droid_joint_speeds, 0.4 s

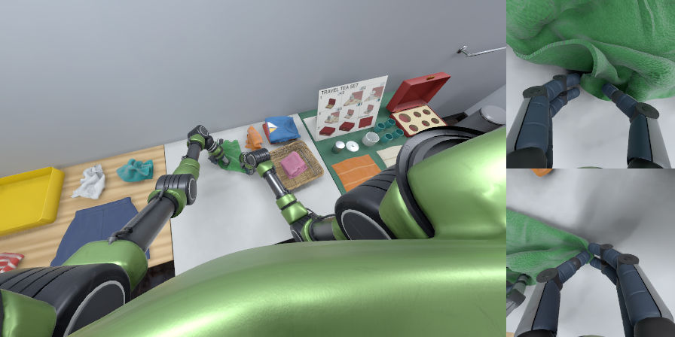R joints -13 -3 96 16 -56 154, 492 -100 816, 0 0 -100, -83 -56 0, 0, tips 0 -9 145, 12 5 148, -12 4 147. L joints -13 36 37 35 -92 60, 595 42 798, 0 1 -100, -61 -79 -1, 31, tips 0 25 145, 12 -23 147, -12 -23 146. Torso joints 697. Base. Camera 93 -17 1682, 42 -12 -90, -27 -96 0

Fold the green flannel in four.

[0.00, 0.00, 0.00, 0.00, 0.00, 0.00, 1.00, 0.000, 0.000, 0.000, 0.000, 0.000, 0.000, 0.000, 0.000, 0.000, -0.03, -0.05, 0.11, -0.03, -0.01, 0.04, 0.85, 0.000, -0.010, 0.001, 0.000, 0.016, 0.000, 0.000, 0.016, 0.000, 0.000, 0.000, 0.000, 0.000]
